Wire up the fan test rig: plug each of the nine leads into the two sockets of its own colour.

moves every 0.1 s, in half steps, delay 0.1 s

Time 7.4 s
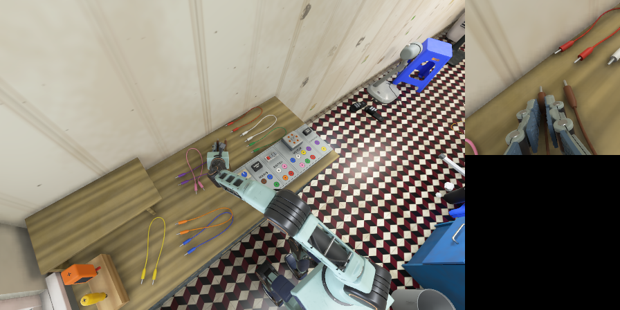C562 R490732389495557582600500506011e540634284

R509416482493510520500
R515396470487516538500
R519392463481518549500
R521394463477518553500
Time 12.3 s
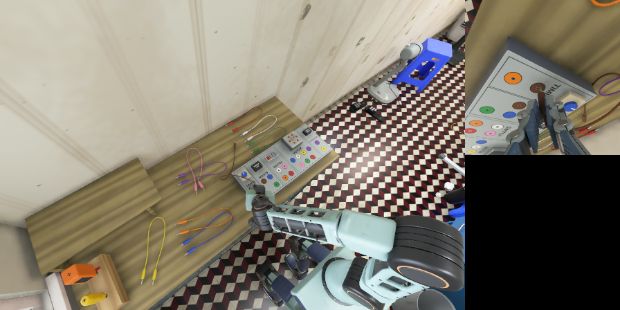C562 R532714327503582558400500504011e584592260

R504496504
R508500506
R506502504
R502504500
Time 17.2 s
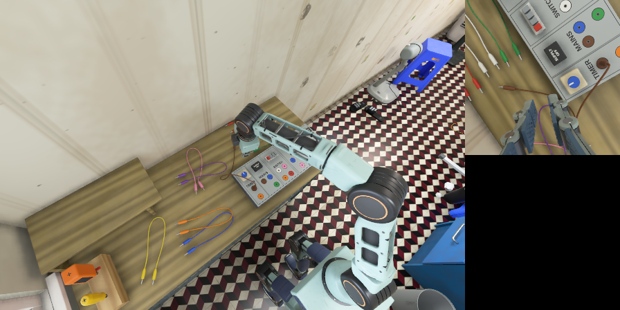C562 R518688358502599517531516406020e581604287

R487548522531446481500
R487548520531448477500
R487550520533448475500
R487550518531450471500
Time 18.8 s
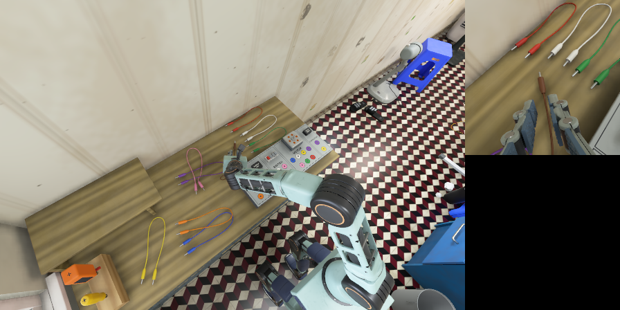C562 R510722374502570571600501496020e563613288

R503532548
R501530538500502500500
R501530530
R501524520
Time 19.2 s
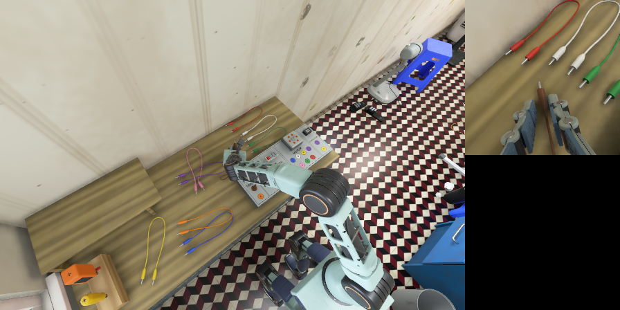C562 R511729384504570571600500495020e560621294

R500518512
R502516508
hold
hold
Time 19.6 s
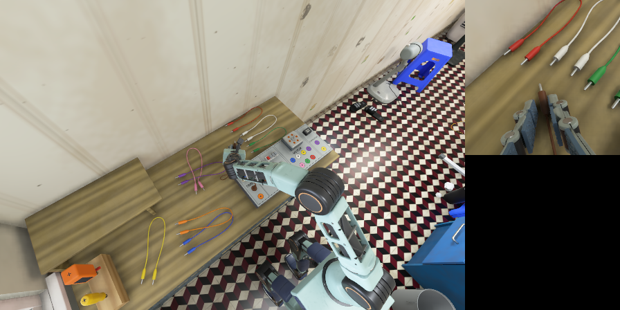C562 R511732386504570571600501494020e559623296

R502516506500500500490
R502514506500500500490
R502514506498500500490
R502514504498500500493
R502514502500500500494
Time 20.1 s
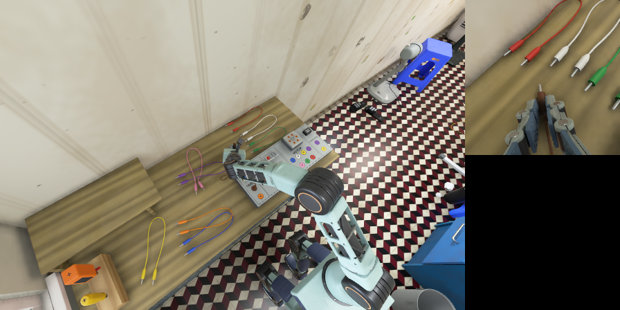C562 R511732387504570571600501494012e559623296

R502514502500500498494
R504498498498504504494
R510470492498512512500
R513442482501522522500
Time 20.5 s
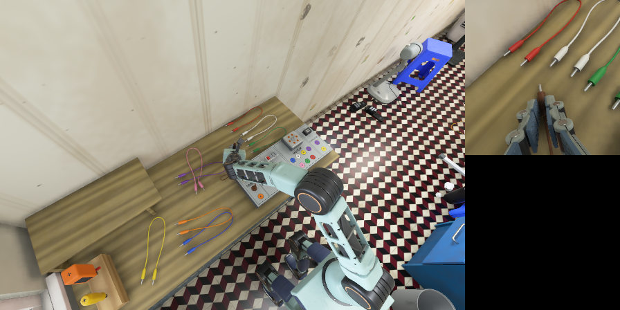C562 R511732387504570571600502493011e559623296

R515436474501534534500
R517446472503542542500
R517452472503544544500
R517452472501544542500
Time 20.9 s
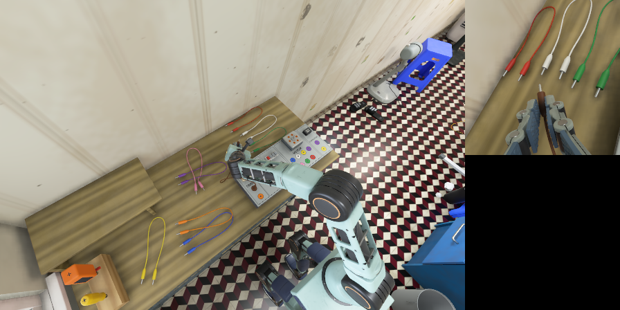C562 R514719382504570571592526470011e564613289

R517454472501544542500
R519454469503544544500
R519454469503544544500
R521458469501544544500
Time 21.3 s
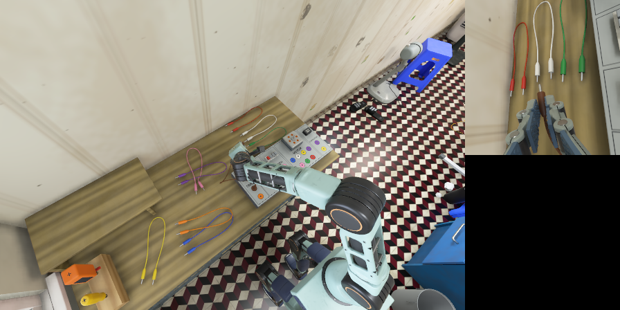C562 R518709375504570571564553444011e570605281

R521462467501544544500
R523462463503544544500
R525466459503544542500
R527470457501544544500
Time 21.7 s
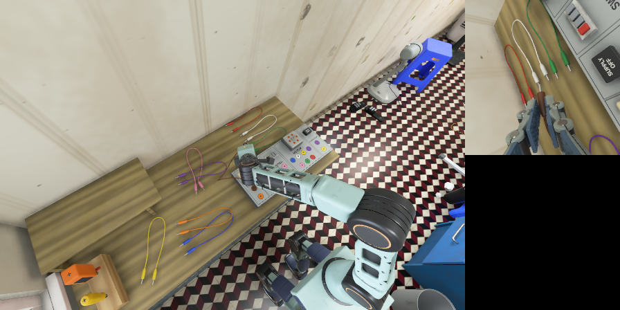C562 R523700368504570571522569431011e576599273

R527476457501544544500
R529480455501544544500
R529488453501544542500
R529492453503544542500
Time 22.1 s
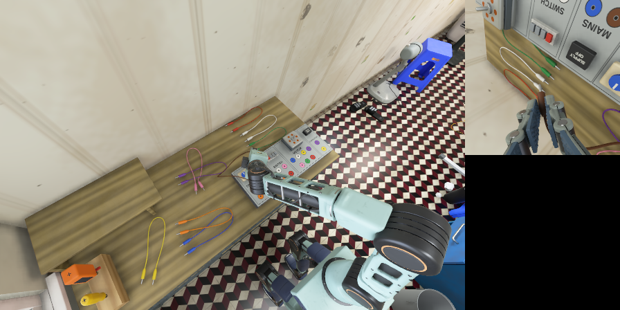C562 R529694358504571571475569432011e583594264

R531496451503544544500
R531500451501544544500
R531502451501544546500
R529506453501544544500
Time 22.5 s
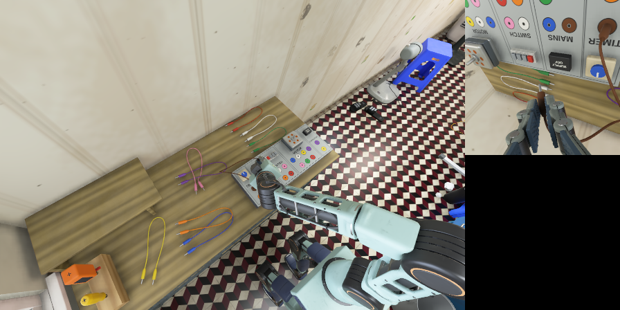C562 R536693347504571570433555449011e590590256

R531508451501544544500
R527516455501544542500
R521530467501542540500
R511550480501540540500
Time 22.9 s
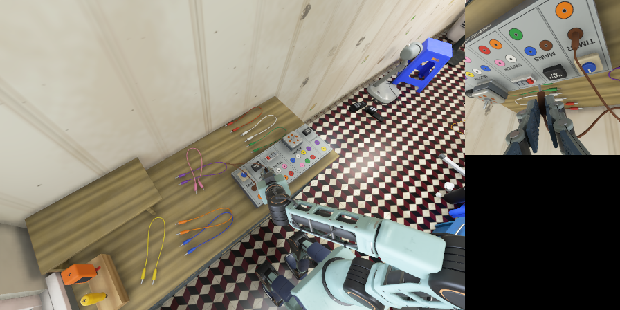C562 R543695337504571570407528477011e597589251

R506568490503538538500
R502570502501528528500
R500560514500514516500
R502540514
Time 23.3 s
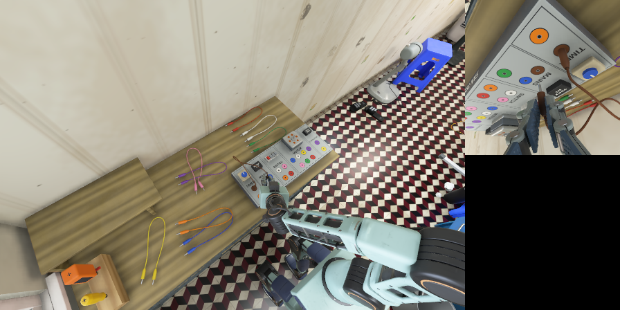C562 R544708334504571570400503503011e590590255

R500516506
hold
hold
R500500500
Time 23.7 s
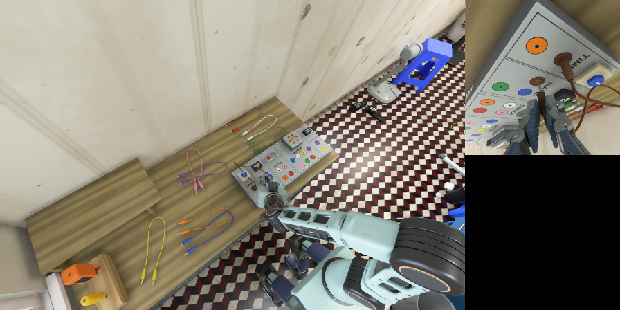C562 R544713336504571570400500505011e585592258

hold
R502504502
R504508502
R504512502
R500510500
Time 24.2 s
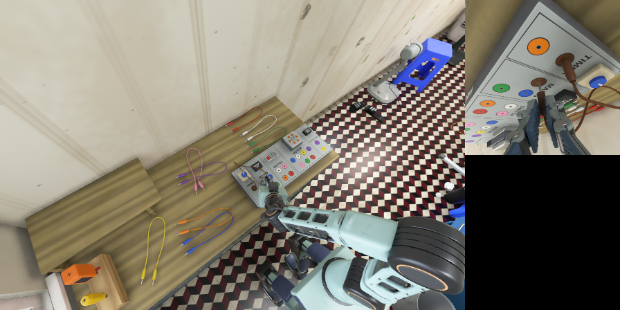C562 R545714337504571570400500505011e585592259

R498510500
R500510500
R500510500
R500510500
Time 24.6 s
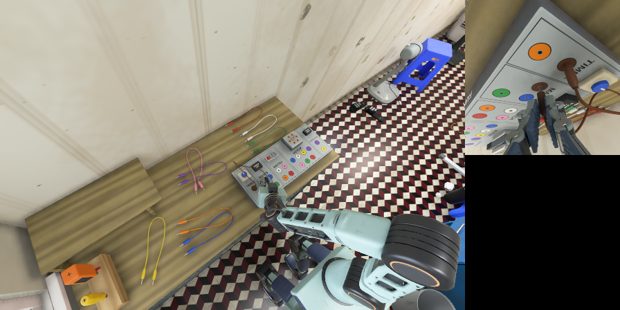C562 R545716337504571570400500505011e583593260

R500512500
R500512500
R500512500
R500514498
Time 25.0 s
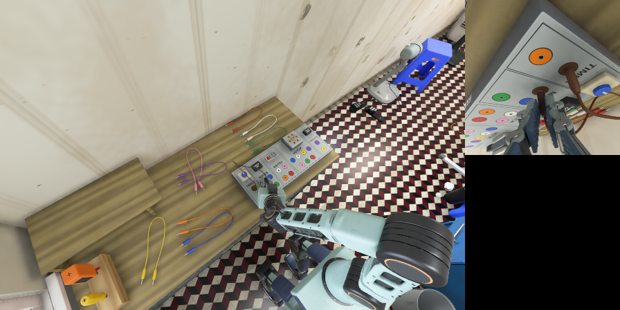C562 R545718337504571570400500505011e581594261

R500516498
R500516498
R502518498
R500502500498500500500
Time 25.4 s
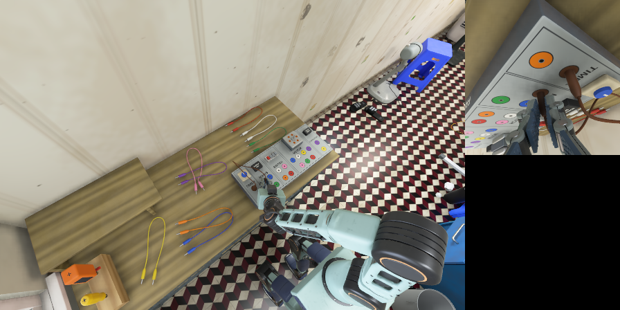C562 R545719337504570572400500505011e579594262

hold
hold
hold
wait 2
R502502500498500500510
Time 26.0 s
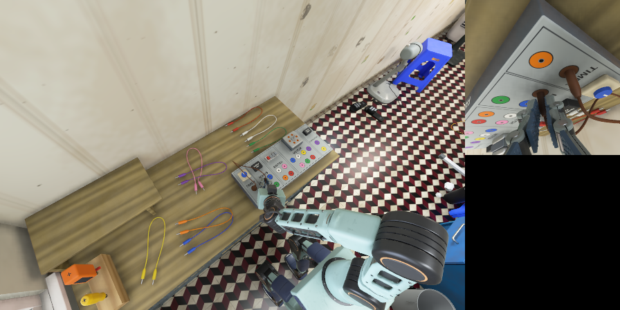C562 R545719337504570571400500505011e580594262

R502502498496500500509
hold
hold
R498492498
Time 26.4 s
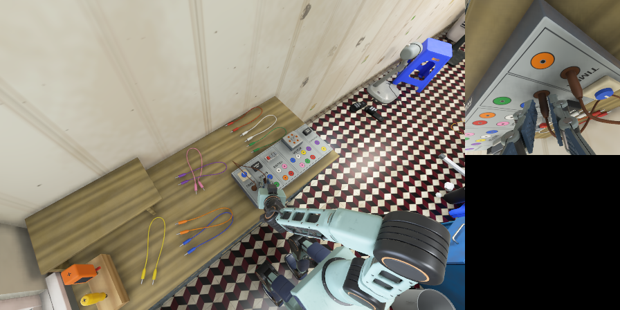C562 R545719336504571570400500505020e580594262

R498468484500502502500
R499446472494504502500
R501438482480506505500
R498442500468510509500
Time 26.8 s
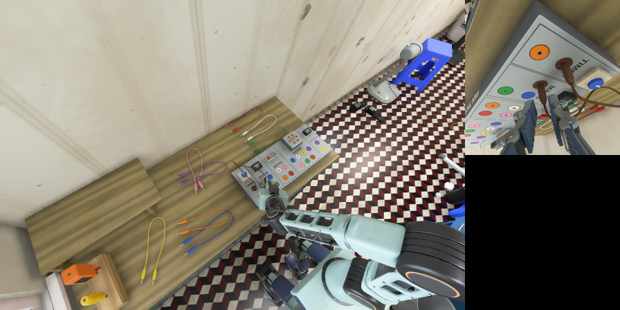C562 R545711332504574567400499507020e587591257

R496450510460512509500
R496458516456510509500
R497464522452510509500
R497466528448514509500
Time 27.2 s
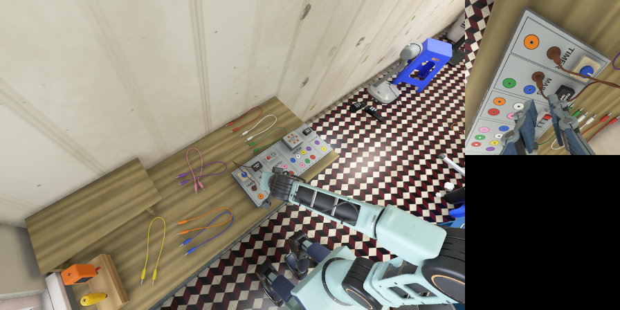C562 R544700335503591542401495517020e596589254

R493464536446516510500
R489460550454522509500
R486458564468528511500e474530585
R486462580485534522500
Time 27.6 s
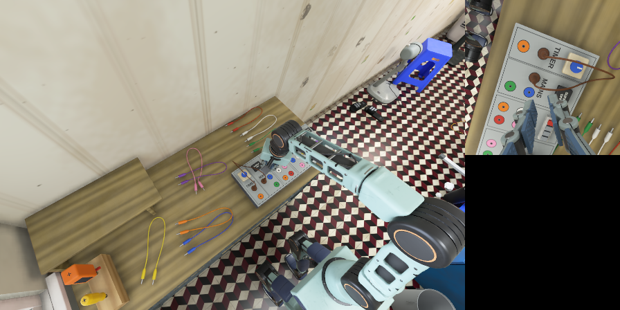C562 R542691345499600507405497532020e590593268

R489466594495540532500
R491474592499538538500
R488482588501534540500
R490488574501524530500
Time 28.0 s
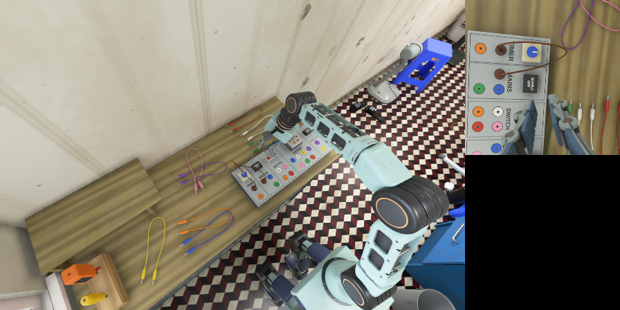C562 R539684365476597505421478558020e590598281

R492492556500516516500
R495498528500508506500
hold
hold
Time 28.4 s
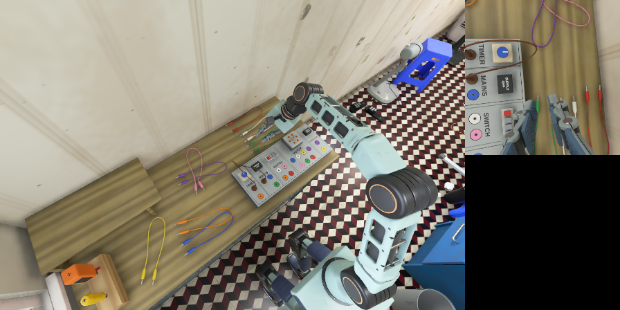C562 R538683375466594507430470565020e591601288

R500500500
B501499500
B505495500
B512487500
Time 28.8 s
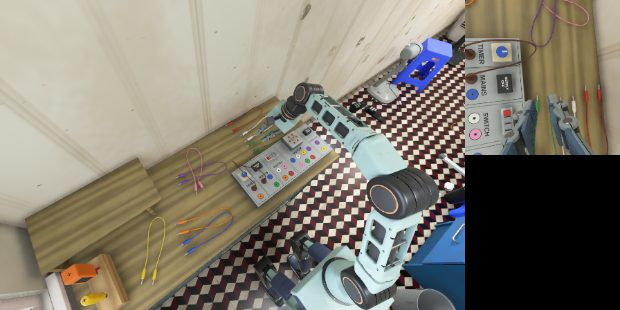C562 R538683375466594507430470565020e591601288

B520478500
B525473500
R500502502500500500500 B526472500
B524474500
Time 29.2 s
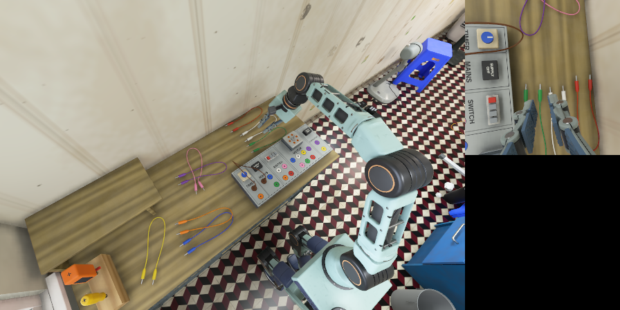C562 R540683386466594508430470565020e594601299

B519479500
B513487500
hold
hold
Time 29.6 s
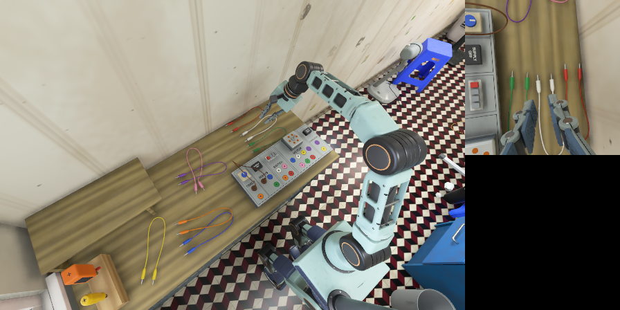C562 R543683399466594507430470565020e596601312

hold
hold
hold
hold
R497532520486508504503
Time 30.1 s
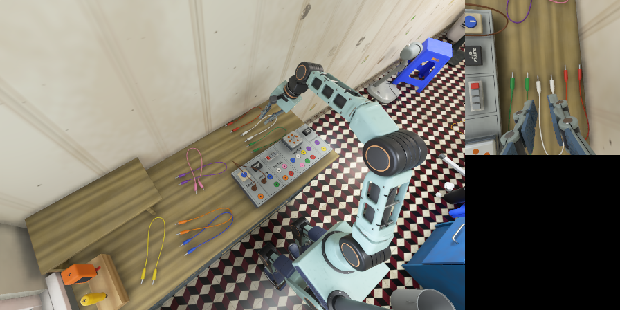C562 R542683398466594508430470565020e596601311

R493568544472514509500
R492596564462518511500
R490600564460522513500
R490598558460522515500
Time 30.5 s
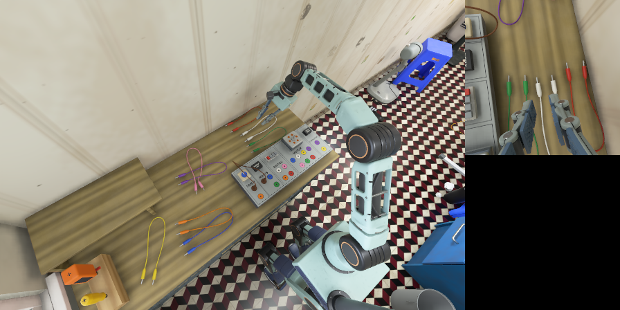C562 R541695407462592494438479576023e593614328

R489594552464520513500
R491582538472516511500
R489570524480512509500
R492542514490506504500
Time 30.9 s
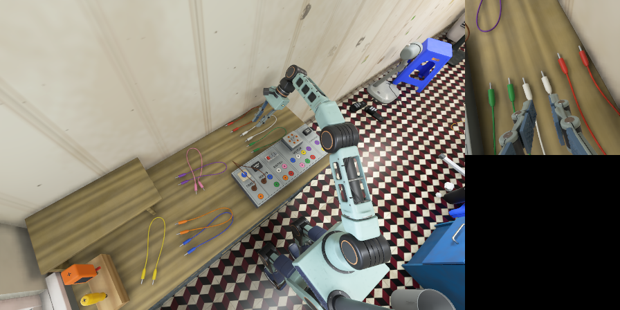C562 R539715417452584475451497587023e593646349

R496516506498502502500
hold
hold
hold
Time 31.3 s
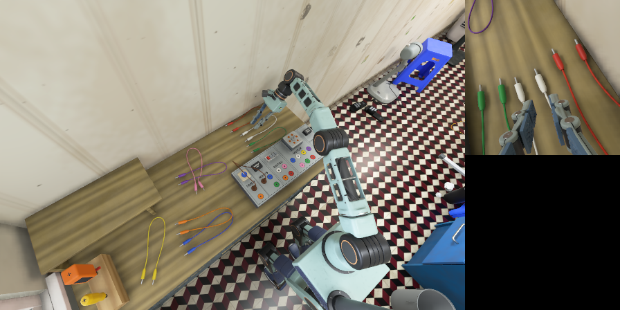C562 R538721419449582473454501589023e593656353

R480510491
R460522483500502500500
R455528481
R466528485
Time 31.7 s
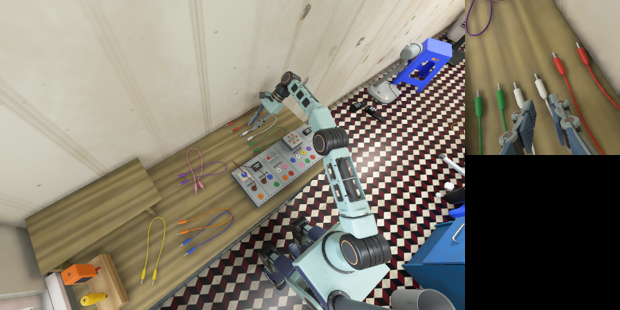C562 R534723417449582473454500589023e591654352

R476522489502502500500
R486516492
R494508496
hold
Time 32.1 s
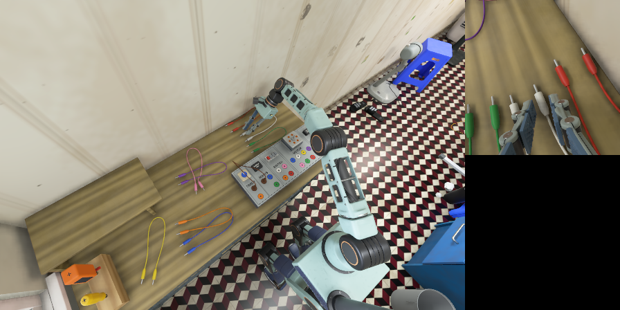C562 R528728414449582474455500589023e589651350

R502500496
R506500490
R508500488
R508500486
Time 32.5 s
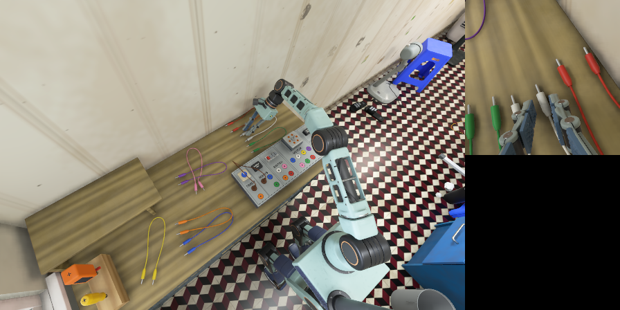C562 R528729413449582474455500589023e589649350

R506506492
R502510498500500500497
R500512500
R500510498
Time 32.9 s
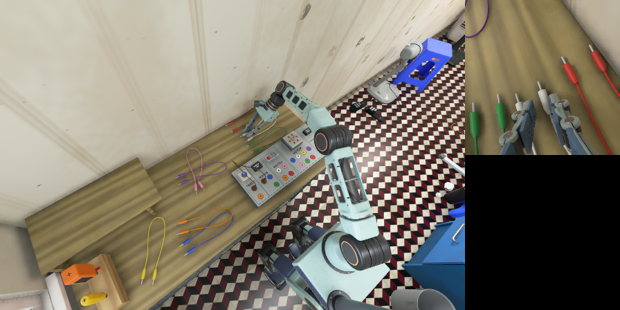C562 R529730412449582475455500589023e590646349

hold
hold
hold
hold
R498504500500500500480
